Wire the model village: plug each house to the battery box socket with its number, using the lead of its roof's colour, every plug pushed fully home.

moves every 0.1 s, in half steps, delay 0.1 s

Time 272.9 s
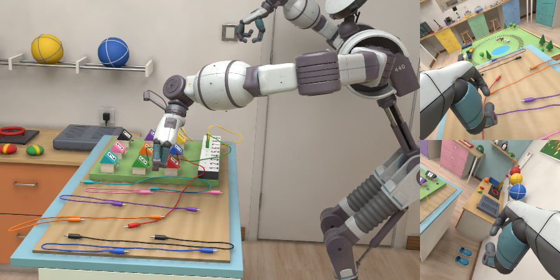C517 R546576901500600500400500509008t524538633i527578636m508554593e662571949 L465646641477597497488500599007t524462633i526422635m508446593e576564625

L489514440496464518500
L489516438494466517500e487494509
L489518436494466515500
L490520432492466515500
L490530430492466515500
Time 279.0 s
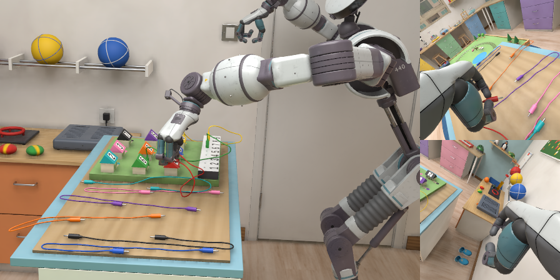C517 R546576901500600500400500509008t524538633i527578636m508554593e662572949 L475643655496600501543501590000t524455633i527429636m509444581e584555621

L515488548493538487500
L512492538493528491500
L508496521496514496500
L502500504500504498500
hold
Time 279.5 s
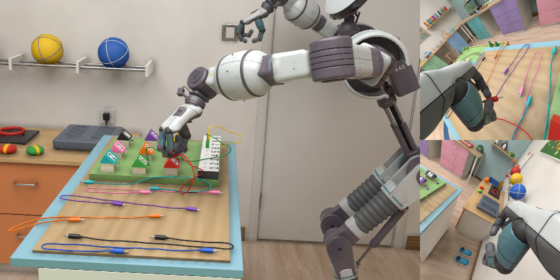C517 R546576901500600500400500509008t524538633i527578636m508554593e662572949 L479642663504600496563501578000t524455633i527429636m509444581e583554621

hold
hold
L508496519496514496500
L514494538491530491500
L516492550487538488500
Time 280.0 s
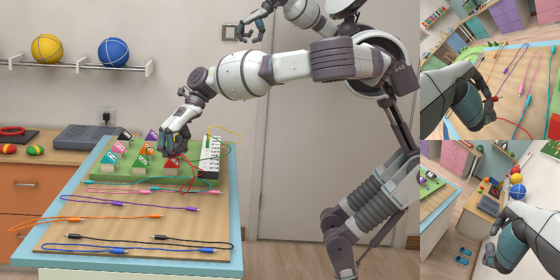C517 R546576901500600500400500509008t524538633i527578636m508554593e662571949 L479641665506600494568500574000t524455633i527429636m509444581e583553621

L516492550487536490500
L516492552489536491500e491492507
L516494552489538491500e491492507
L516494550487538490500e489490509
L518492552487538492500e489488509
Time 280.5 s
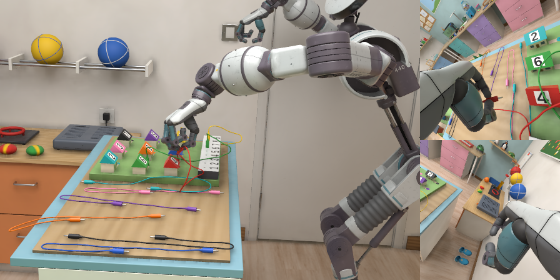C517 R546576901500600500400500509008t524538633i527578636m508554593e662572949 L484639677510597480588500547000t524455633i527429636m509444581e580550624

L520496555487536494500
L518496556486536496500
L520498557486536496500
L519498559484538496500
L521498561484538498500
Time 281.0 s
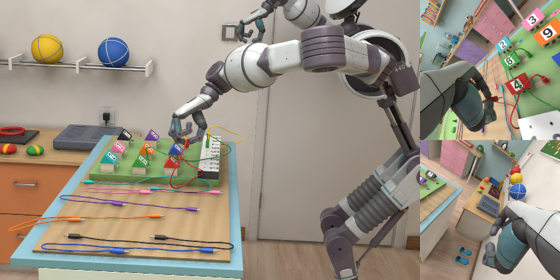C517 R546576901500600500400500509008t524538633i527578636m508554593e662571949 L488638691506594465599500517000t524455633i527429636m509444581e576546627

L523498563486536498500
L524500567486536500500e475488521
L526500571486536500500e471490525
L529502580486538502500e464486534
L530502586486536502500e457482539
